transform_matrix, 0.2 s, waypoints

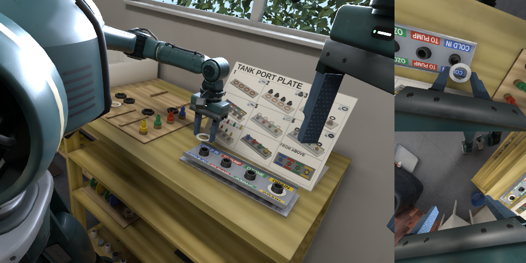R 383 -290 1226, 0 0 -100, 0 100 0, 110. L 428 267 943, 0 1 -100, -67 75 1, 49. Base. Camera 198 -449 1341, 24 85 -46, 97 -20 13
right matrix: -1.000 0.000 0.001 0.383 0.000 1.000 -0.001 -0.290 -0.001 -0.001 -1.000 1.226; gripper: 0.110
left matrix: -0.745 -0.667 -0.003 0.428 -0.667 0.745 0.005 0.267 -0.001 0.006 -1.000 0.943; gripper: 0.049
base: 0.000 0.000 0.000

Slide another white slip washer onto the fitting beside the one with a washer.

right matrix: -1.000 0.000 0.000 0.383 0.000 1.000 0.000 -0.291 0.000 0.000 -1.000 1.226
left matrix: -0.740 -0.672 0.005 0.463 -0.672 0.740 0.001 0.221 -0.004 -0.002 -1.000 0.942; gripper: 0.045
